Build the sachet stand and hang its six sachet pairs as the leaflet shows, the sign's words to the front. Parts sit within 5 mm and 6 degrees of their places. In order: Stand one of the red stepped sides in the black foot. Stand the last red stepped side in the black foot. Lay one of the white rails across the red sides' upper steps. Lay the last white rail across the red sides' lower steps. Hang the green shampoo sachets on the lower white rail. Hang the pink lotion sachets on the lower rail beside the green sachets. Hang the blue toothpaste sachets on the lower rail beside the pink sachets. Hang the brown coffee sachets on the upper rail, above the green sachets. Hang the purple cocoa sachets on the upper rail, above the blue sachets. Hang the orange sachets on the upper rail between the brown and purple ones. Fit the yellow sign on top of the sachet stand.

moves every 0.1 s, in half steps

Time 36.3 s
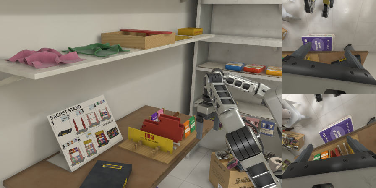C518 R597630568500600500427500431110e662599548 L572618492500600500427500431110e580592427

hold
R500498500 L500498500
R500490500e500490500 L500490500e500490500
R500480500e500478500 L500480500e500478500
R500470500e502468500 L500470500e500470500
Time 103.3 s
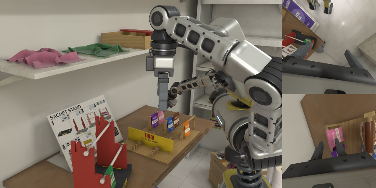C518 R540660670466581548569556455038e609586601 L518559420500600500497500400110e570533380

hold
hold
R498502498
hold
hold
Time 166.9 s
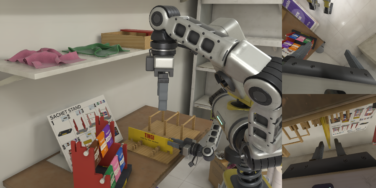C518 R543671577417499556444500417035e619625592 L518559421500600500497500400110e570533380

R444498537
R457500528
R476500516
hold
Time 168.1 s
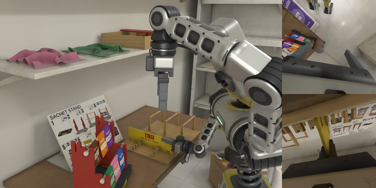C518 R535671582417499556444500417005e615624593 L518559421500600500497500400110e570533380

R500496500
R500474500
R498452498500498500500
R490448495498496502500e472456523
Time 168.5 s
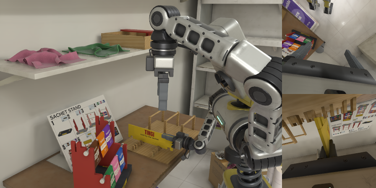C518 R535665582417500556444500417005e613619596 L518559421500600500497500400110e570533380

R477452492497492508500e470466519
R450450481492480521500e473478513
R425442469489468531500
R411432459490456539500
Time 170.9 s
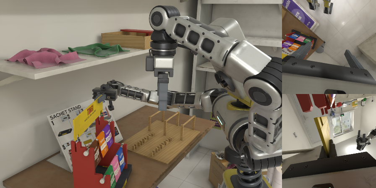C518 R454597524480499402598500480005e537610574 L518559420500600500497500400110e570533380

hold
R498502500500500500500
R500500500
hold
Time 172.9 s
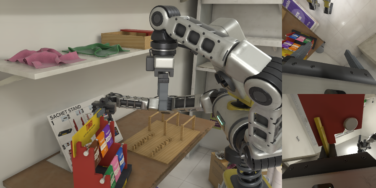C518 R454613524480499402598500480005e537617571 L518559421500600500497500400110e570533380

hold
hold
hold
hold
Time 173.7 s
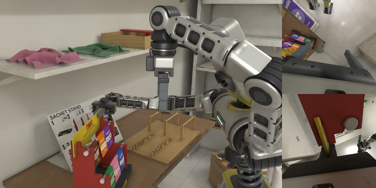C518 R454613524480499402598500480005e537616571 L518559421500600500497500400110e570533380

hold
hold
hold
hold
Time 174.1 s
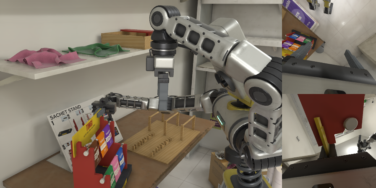C518 R454613524480499402598500480005e537616571 L518559421500600500497500400110e570533380

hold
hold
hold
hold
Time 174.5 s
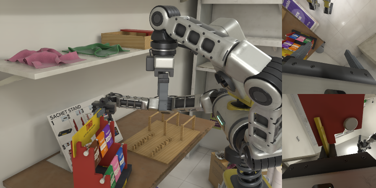C518 R454613524480499402598500480005e537616571 L518559421500600500497500400110e570533380

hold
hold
R500500500500500500500
hold
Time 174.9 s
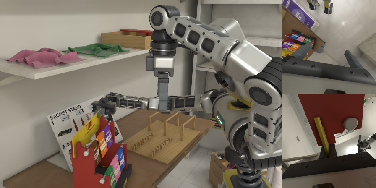C518 R454613524480499402598500480005e537617571 L518559421500600500497500400110e570533380

hold
hold
R500500500500500500532
hold
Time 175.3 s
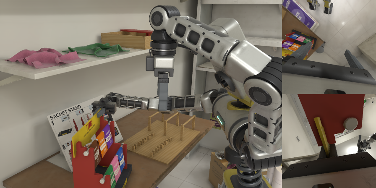C518 R454613524480499402598500480022e537617571 L518559421500600500497500400110e570533380

hold
hold
R500494500
R500472500
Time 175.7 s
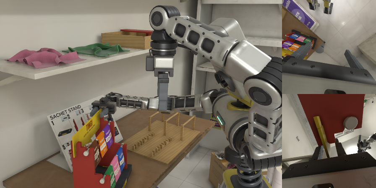C518 R454612524480499402598500480037e537616571 L518559421500600500497500400110e570533380

R500452500
R502452502
R505464507502498502500
R516484524505498507500
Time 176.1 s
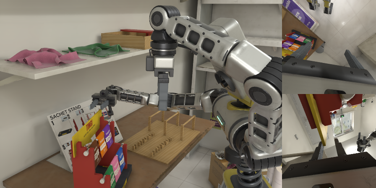C518 R454603525480499402598501480037e536613572 L518559420500600500497500400110e570533380

R530500543509498511500
R548506563512496517500
R561506574514494523500
R569504577516494524500
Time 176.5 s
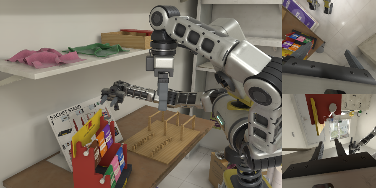C518 R466604540483507402597517484037e544612581 L518559421500600500497500400110e570533380

R573500575516494524500
R577494574516492524500
R578492568516490524500
R577488560516490524500
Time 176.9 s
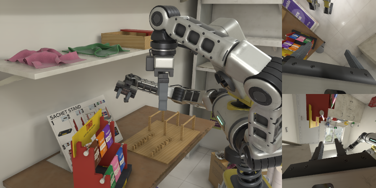C518 R480603554486514402594534491037e557610591 L518559421500600500497500400110e570533380

R574486549516492522500
R559488536512494517500
R540492524509494511500
R519496512
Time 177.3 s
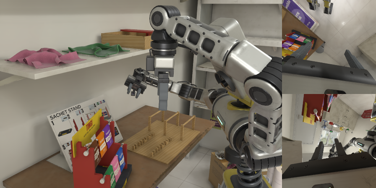C518 R493600562488522403589546500037e567607597 L518559421500600500497500400110e570533380

hold
hold
hold
hold
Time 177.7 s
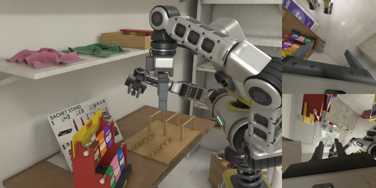C518 R494600563489522403588547500037e567606597 L518559421500600500497500400110e570533380

hold
R500500500500500502500
hold
hold
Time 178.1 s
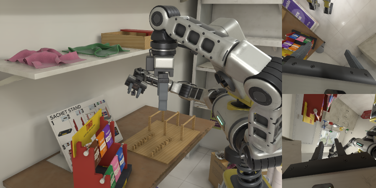C518 R494600563488522403588547500037e568606597 L518559421500600500497500400110e570533380

hold
hold
hold
hold
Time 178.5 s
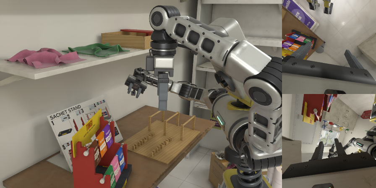C518 R494600563488522403588547500037e568606597 L518559421500600500497500400110e570533380

hold
hold
hold
hold
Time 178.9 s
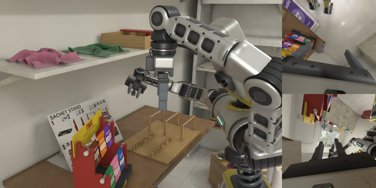C518 R494600563488522403588547500037e568606597 L518559421500600500497500400110e570533380

hold
hold
hold
hold
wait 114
done
